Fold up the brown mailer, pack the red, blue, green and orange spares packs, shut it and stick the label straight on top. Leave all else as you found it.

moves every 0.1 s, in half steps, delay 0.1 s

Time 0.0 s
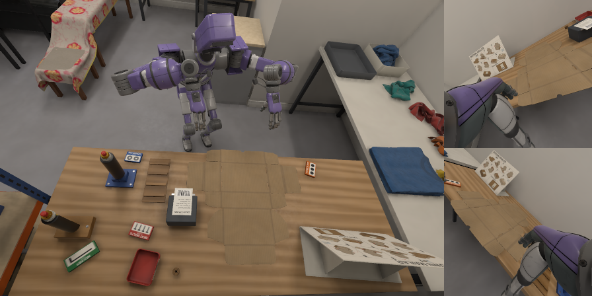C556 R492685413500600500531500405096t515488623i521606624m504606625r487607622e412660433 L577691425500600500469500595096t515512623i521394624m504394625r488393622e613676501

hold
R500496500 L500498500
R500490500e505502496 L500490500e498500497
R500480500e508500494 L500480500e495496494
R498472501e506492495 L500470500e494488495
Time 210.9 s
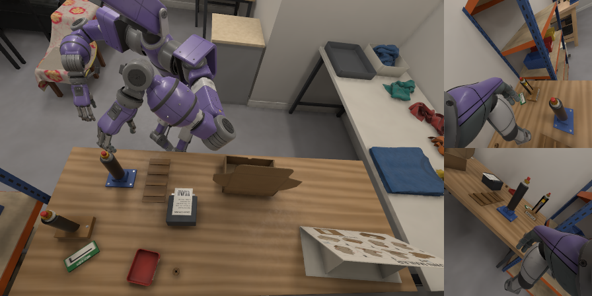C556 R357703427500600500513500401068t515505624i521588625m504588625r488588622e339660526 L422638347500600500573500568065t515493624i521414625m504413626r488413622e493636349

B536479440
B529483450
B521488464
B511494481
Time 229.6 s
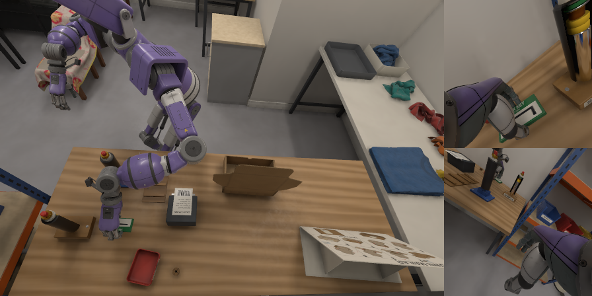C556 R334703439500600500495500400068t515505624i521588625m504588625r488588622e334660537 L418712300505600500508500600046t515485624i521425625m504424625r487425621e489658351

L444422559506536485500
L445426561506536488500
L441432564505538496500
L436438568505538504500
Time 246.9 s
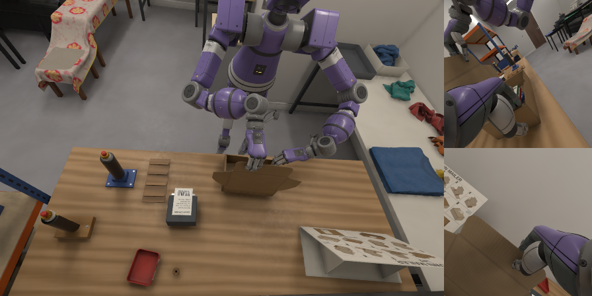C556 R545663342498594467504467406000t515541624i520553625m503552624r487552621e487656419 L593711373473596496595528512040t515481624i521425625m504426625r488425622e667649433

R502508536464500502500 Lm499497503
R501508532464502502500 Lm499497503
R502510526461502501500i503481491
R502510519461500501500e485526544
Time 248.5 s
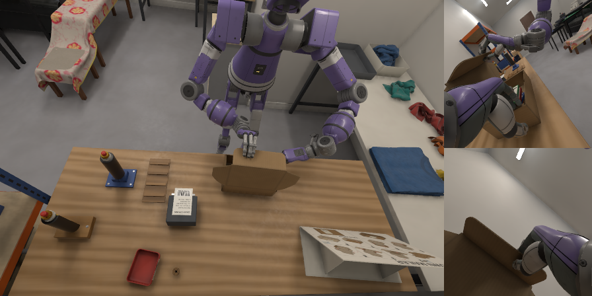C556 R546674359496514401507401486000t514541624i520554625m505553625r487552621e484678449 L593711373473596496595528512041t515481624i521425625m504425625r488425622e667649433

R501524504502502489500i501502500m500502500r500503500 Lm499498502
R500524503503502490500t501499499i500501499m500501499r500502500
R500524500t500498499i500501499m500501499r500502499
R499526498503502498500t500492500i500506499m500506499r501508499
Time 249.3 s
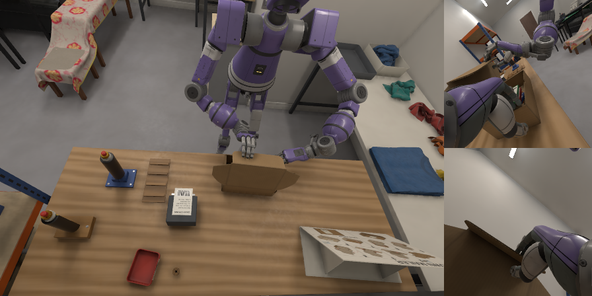C556 R546683361496516401499401484034t515525624i521574625m504574625r487572622e486680451 L593711373473596496595528512040t515481624i521425625m504425625r488425622e667649433

R499534496519502498500
R500532493522500499500i500497500m500497500r501501500 Lm499498502
R498522494514500499500i500494500m500493500r500497501
Ri500492501m500490500r499494501
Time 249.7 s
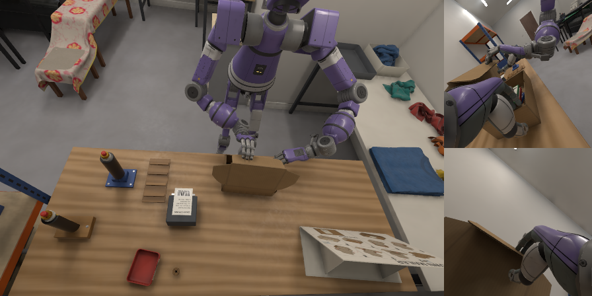C556 R547687361497524403499403476044t515522624i521581624m504583625r489579620e487680452 L593711373473596496595528512040t515481624i521425625m504425626r488425622e667649433

Ri500492500m500488499r499494501
Ri500493500m500488499
R495506494503502500500i500494500m500489499
Rm500490498
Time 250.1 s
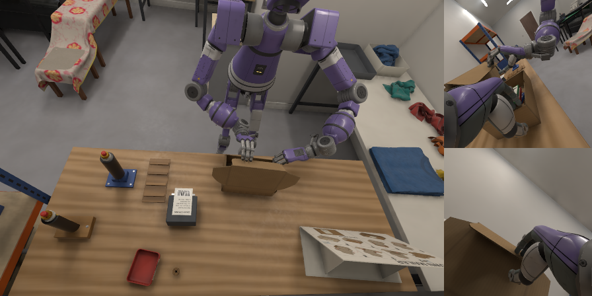C556 R547688361497526404499404474036t515522624i521572625m504575625r488573621e486681453 L593711373473596496595528512040t515481624i521425625m504425626r488425622e667649433

Ri500499500
Ri500501500
Ri500502500m500494499 Lm500498501
R496500498t500497500i500504500m500497499r500502500 L500508500
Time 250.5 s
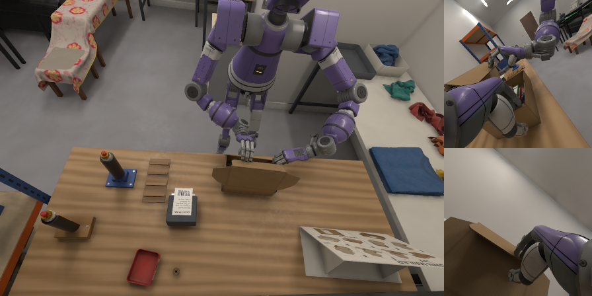C556 R547688361497527404499404473033t515522624i521570625m504571625r488573621e486681453 L593711373473596496595528512040t515481624i521425625m504425626r488425622e667649433

R497474520508498497500m500499500 L502476499503496498500
R497444540512494493500e458488521 L505440496507490500500
R495414531519490488500m500501500e450478510 L506424491512480506500m500501500
R495396506524486485500e454470492 L509434488516472511500m500502499
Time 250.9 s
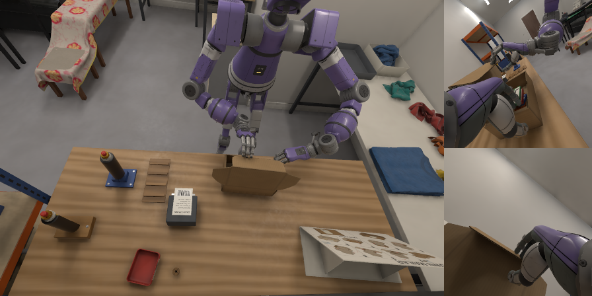C556 R547681367501532405497405468037t515520624i521574625m504571625r488574621e479678455 L593703372473596498595527518041t515481624i521425625m504424626r488425622e671645433

R494386489527482482500m500502500e458464474 L511444484517466512500
R495388486527480482500m500503500e463460460 L514450485517466512500
R496386488527480482500e466452448 L514454485517468512500
R495392486528480481500e469442441 L518452481517468512500
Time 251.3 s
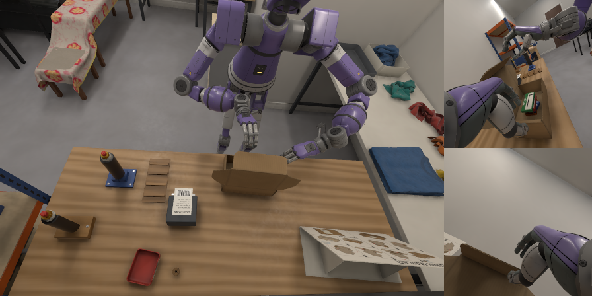C556 R546658365517549414491414449039t515519624i521574625m504573625r488574621e471670448 L596691370464593502585532543040t515481624i521425625m504426626r488425622e675639436

R481422474530482483500e461436451 L529448471518468514500
R462458459531484485500e450434473 L539444461521470514500
R442500446529488486500e443438497 L547440455521470514500
R428532437525492486500e445446516 L550442453520470513500
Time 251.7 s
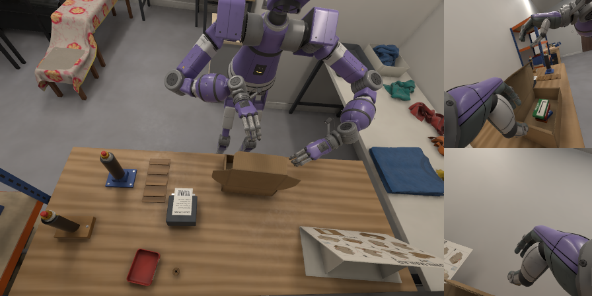C556 R541644359533562429489428431039t515519624i521574625m504574625r488574621e461656441 L602679363454589505569532565040t515481624i521425625m504426626r488425622e678634438

R424550435523494488500 L547450453520470513500
R424550432523494488500 L541456452520470513500
R424550432524494489500 L529478456520470513500
R425552436524494489500 L516502461520470513500
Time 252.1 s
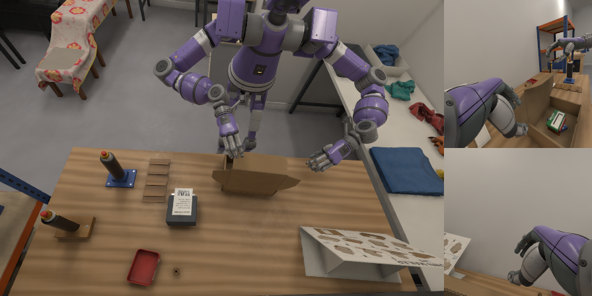C556 R528652347541570441487440421039t515519624i521574625m504574625r488575621e455649444 L610670354446584506552528581040t515481624i521425625m504426626r488425622e679631437

R428552447528492487500 L505520464520468513500
R435554463528490484500 L501532464518468511500
R446552485528490484500 L497538465518468511500
R456552505530490483500 L494542465518470511500e484504479
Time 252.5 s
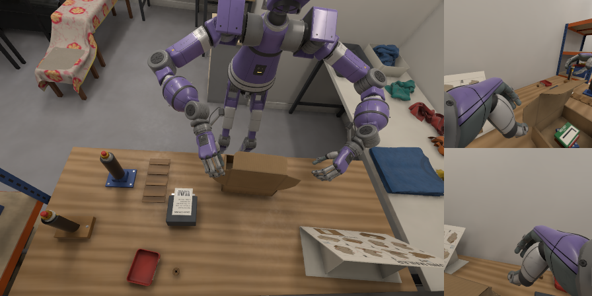C556 R512665336553575461488461409039t515519624i521574625m504574625r488575621e450637442 L612673345436577504527518595040t515481624i521425625m504426626r488425622e676633434

R465546513530490483500 L495538466518472511500
R465544513528492484500 L495534469517474510500
R466548515528490484500e503510500 L497528480512480506500
R469550518530488483500 L498512491
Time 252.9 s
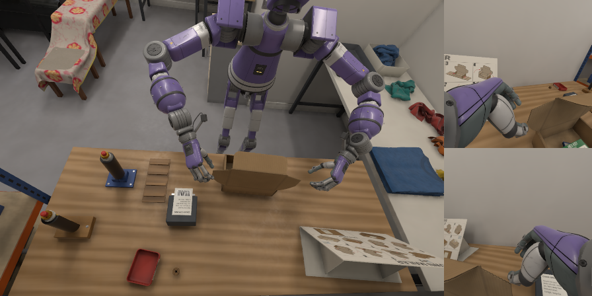C556 R504675339564575480491481402039t515519624i521574625m504574625r488575621e449632441 L610681338430571501507506600040t515481624i521425625m504426626r488425622e673634430

R479538516524490485500
R493514508
R500502503 L500500500500500500500
hold
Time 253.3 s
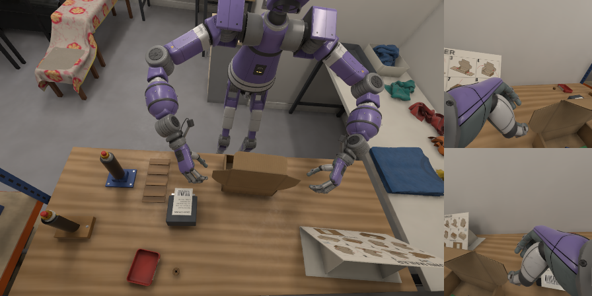C556 R501681342570571493495495400039t515519624i521574625m504574625r488575621e450636441 L610681338429571500505505600040t515481624i521425625m504426626r488425622e673634430

hold
hold
R500502500
R501502502
R501502502
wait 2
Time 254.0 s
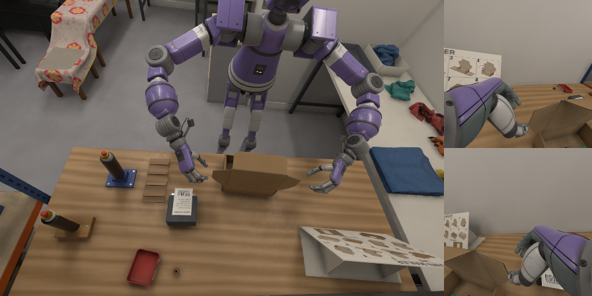C556 R501681343570571493495495400039t515519624i521574625m504574625r488575621e450636441 L610681338429571500505505600040t515481624i521425625m504426626r488425622e673634430

R503500500 L497500500
R522502499502500499500 L477502500
R542504499 L454504499503502500500
R553506498503502500500 L440506497
R553506498503502500500t500502500i500498500m500498500r500498500 L442506496504502499500t500498500i500503500m500503500r500503500
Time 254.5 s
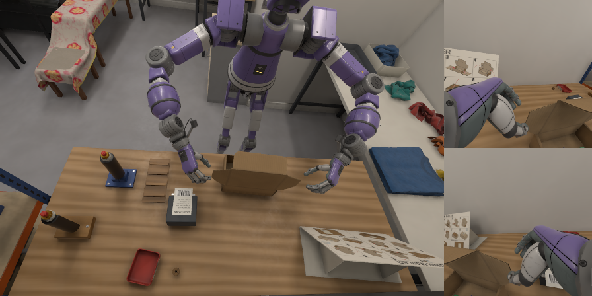C556 R506682343570571493495496400039t515519624i521574625m504574625r488575621e451636439 L604682338429571501506504600040t515481624i521425625m504426626r488425622e670634426

R553504501504502499500t500504500i500495500m500496500r500495500 L443504497t500496500i500505500m500506500r500505500
R550504500t500504500 L446504498503502500500t500496500i500505500r500505500
R532502499t500504500i500495500m500496500r500495500 L467502499t500496500i500505500m500506500r500505500
Ri500495500m500496500r500495500e501492494 Lt500497500i500505500m500506500r500505500
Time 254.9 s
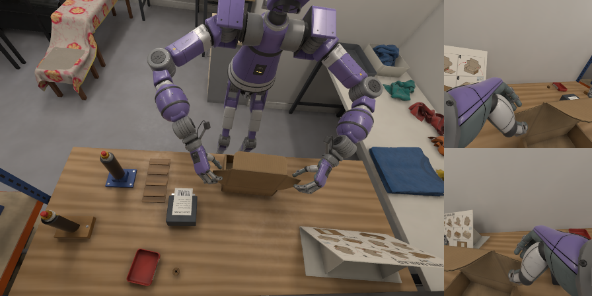C556 R517683342571571494494498400031t515523624i521569625m504570625r488570621e453636436 L592683337429571504507502600031t515477624i521431625m504431626r488430622e666634422

R501500502500502500500t500503500i500495500 L500500500t500497500i500505500m500506500r500506500
Rt500503500i500495500m500496500r500495500 Lt500496500i500505500m500506500r500506500
Rt500503500i500495500m500496500r500496500 Lt500496500i500505500m500506500r500506500
Rt500503500i500495500r500495500 Lt500496500i500505500m500506500r500506500
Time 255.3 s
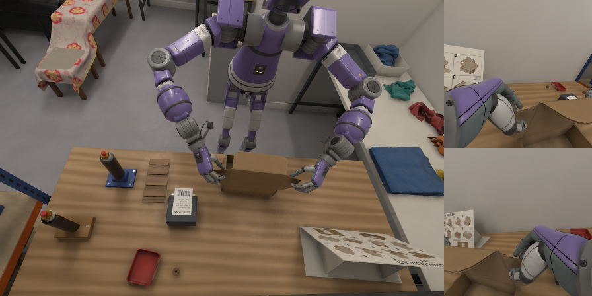C556 R518683342570571494493498400023t516526624i521563625m504565625r488564621e453634435 L592683337429571504507502600021t515473624i521437625m504439626r488437622e666634421

Rt499503500i500495500m500496500r500495500 Lt500496500i500505500m500506500r500506500
Rt499504500i500495500m500496501r500495500 Lt500496500i500506500m500506500r500506500
Ri500495500m500496501r500495500 Lt500496500i500506500m500506500r500506500
Rt500504500i500495500m500496500r500495500 Lt500495500i500506500r500505500
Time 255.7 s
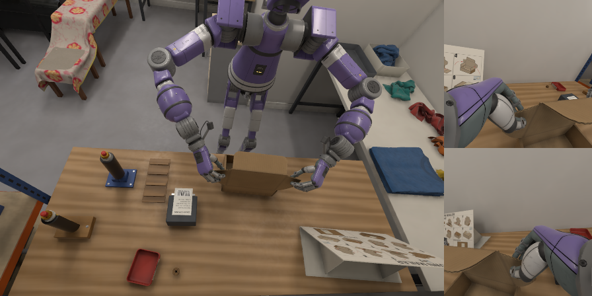C556 R517683342570571494493498400013t515530624i521557626m504560625r488558621e453634435 L592683337429571504507502600009t515468624i521443626m504446626r488445622e666634421

Rt500504501i500495500m500494500r500495500 Lt499495500i500505499
Rt500504501i500495500m500495500r500495500 Lt499495500
Rt500505500m500495500 Lt500495499i500503499m500503499r500504500
Rt500507500m500495500 Lt502485495i499508497m501506497r500505499
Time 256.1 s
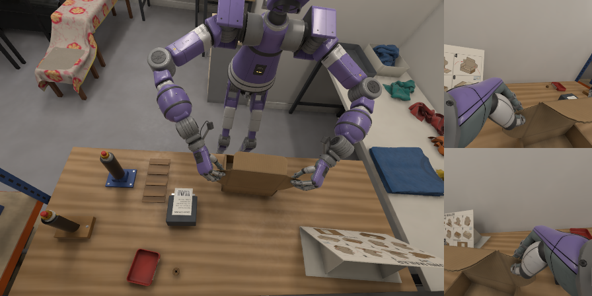C556 R517683342570571494493498400003t515535625i522552626m504554626r488552622e453634435 L592683337429571504507502600001t515465625i521449625m504449626r488449622e666634422

Rt500503499i499497499m500499500r500498500 Lt503476489i498514494m501509495r501505498
Rt501512495i499491496m500498498r500498499 L500500500500498500500t503473488i498515493m501509495r501505497
R499504506497508500500t502522490i498485493m501495496r500496498 L502502506497490500500t503473488i500516493m500510495
R502504513494518499500t504529487i498482492m501493496r501496498e487504520 L502502513496482501500
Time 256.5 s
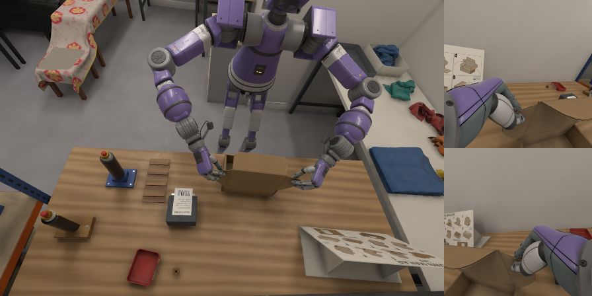C556 R517683342570571493492498400000t515537624i521550626m504551625r488551622e452634436 L592683337429571502506502600000t516463624i522451625m505451625r488451622e667633422

R503502520494522499500t503528488m501494497e488522531 L499502518494480502500i497514494r500503498
R504504522492524499500t503527488i499482492e495550541 L497504522492478503500i499515493
R506504521489528498500e504568549 L498506521491472504500
R506504521490532497500e511572549 L500506523491468504500
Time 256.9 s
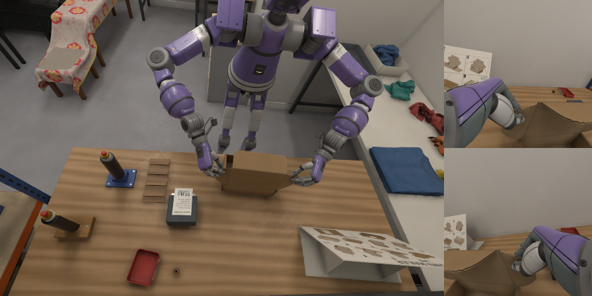C556 R518683346568570477476492403000t515538624i521550626m505551624r488551622e451642444 L592683340429569488490508599000t515463624i519451625m502451625r487451621e670638429

R508506521490534497500 L497506522492464503500
R511506522492538496500 L494506522494462505500
R513506520495540494500 L493506520495460506500
R514506519497540492500 L490506520498460507500
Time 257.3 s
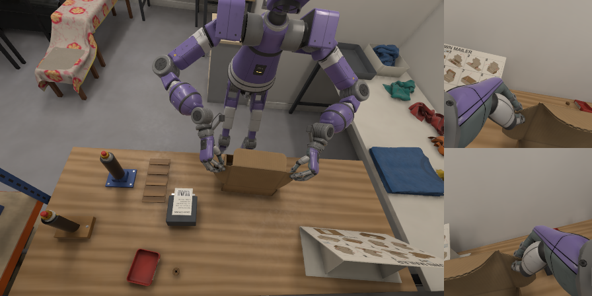C556 R518684349561566457452487413000t515538624i522550626m505551624r488552622e456656452 L592683344433566466466513593000t515463624i521451625m502451625r487451621e668653437

R516506518497540492500 L487506520500458507500
R518506517498538494500e552558509 L487506520500460507500
R522506519497538492500e558556504 L483506520499460508500
R524506519497540492500r500495497e566556501 L478506521498460507500
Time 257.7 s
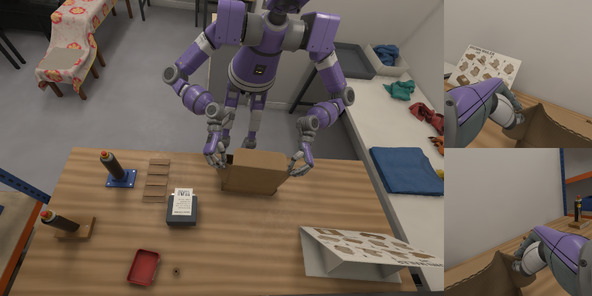C556 R520684352549563439429488430000t515538624i522550626m505551624r488551622e466668455 L591684347443563447440512579000t515463624i521451625m502451625r487451621e660665441

R530506517497540492500 L476506521499460508500
R537506513500538493500 L470506517500462507500r501502500e424548495
R545506507500536493500 L460506513500462507500e412544486
R549510509497534492500t502525488m500495497r501499500 L454510515498466507500t501474488i498518492r501502500e411540491
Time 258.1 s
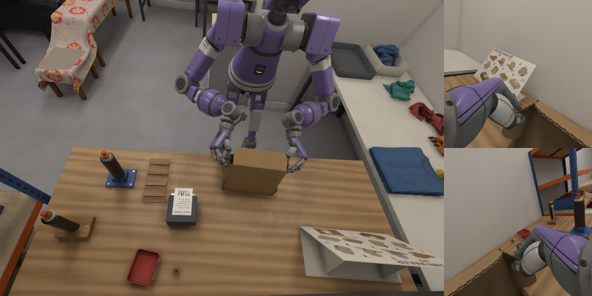C556 R524684355532559426412490454000t516539624i522552626m505551624r488548620e482679453 L587684351458559431419510558000t516463624i521449626m502452625r488453621e645674440

R547522523488526494500 L459522528490474507500e432538513
R539534539480514497500 L468534544482486506500e463532535
R531550549477502500500t500525488m500494497 L478550554479496506500t500475488i499520491e493526550
R519556548478492501500 L491558552480506503500e517514552
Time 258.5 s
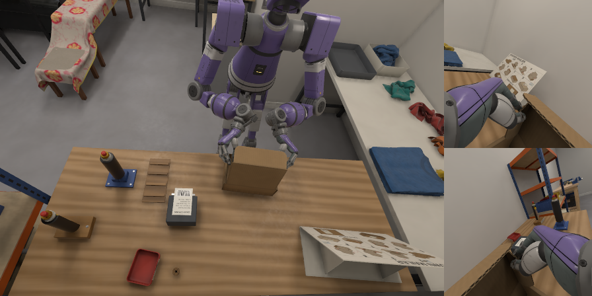C556 R528687360518549415404489473000t519541623i523557627m505552624r488548620e490684459 L583687357470549418409512541000t519461624i521444627m502452625r488455620e637681446

R503556540485482504500 L508558541486516498500
R493548528492480506500 L518546527492520496500
R497530512498486504500 L510528513498514497500
hold
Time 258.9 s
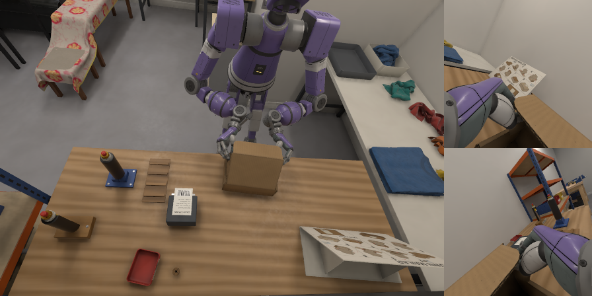C556 R528695368524539411407482467000t519540624i523556627m505551624r488548620e483683468 L585696364463540416413518546000t518460623i518446626m502451625r489455620e645680453

R500510497
hold
L499500498500500500500
hold
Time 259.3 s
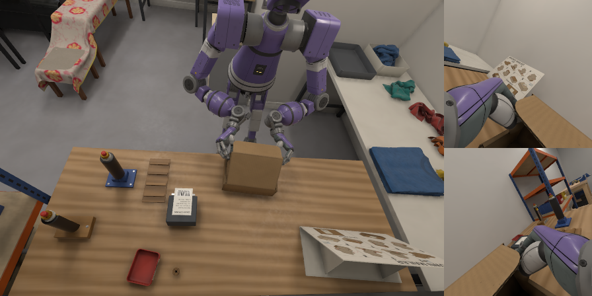C556 R528696369525539411408482466000t519540624i523556627m505551624r488548620e483683468 L585696364463539416414519547000t518460623i518446626m502451625r489455620e645680453

hold
hold
L499500498500500500500
hold
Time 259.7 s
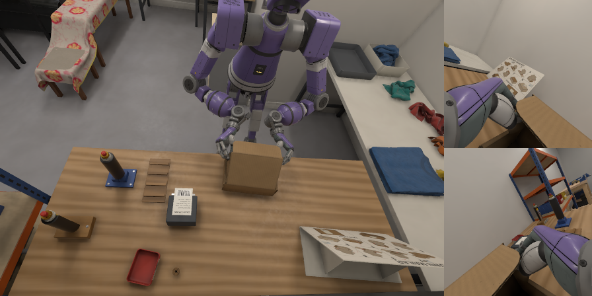C556 R528695368525539411408482466000t519540624i523556627m505551624r488548620e483683468 L585695364463538415413519546000t518460623i518446626m502451625r489455620e645680453

L499502498
hold
Lt500481492i501517493m503507496
Ri496478491m500495498 L497506500504502499500t500492498i501506498m501503499
L496508498506504501500t500501500i500499500m499500500
L496508498t500501500i500499500m499499500r500498500
